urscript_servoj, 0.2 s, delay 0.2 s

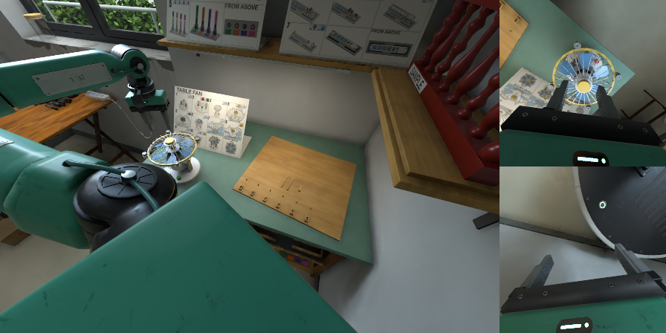R joints -52 11 -5 79 8 -26 44, -82 -305 435, 0 1 -100, 64 77 1, 110. L joints 70 124 -72 116 -80 86 -135, 242 659 1088, 0 0 -100, -78 62 0, 50. Torso joints 681. Base. Head 46 49. Camera 104 58 1470, 46 47 -75, 72 -70 0
servoj([-0.9076, 0.1847, -0.0855, 1.3790, 0.1314, -0.4586, 0.7699]) # right
rq_move(0) # right
servoj([1.2221, 2.1621, -1.2578, 2.0173, -1.3928, 1.5031, -2.3604]) # left
rq_move(138) # left
set_torso([0.681])
set_base([0.000, 0.000, 0.0000])
set_head([0.8005, 0.8484])

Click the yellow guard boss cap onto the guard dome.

halt
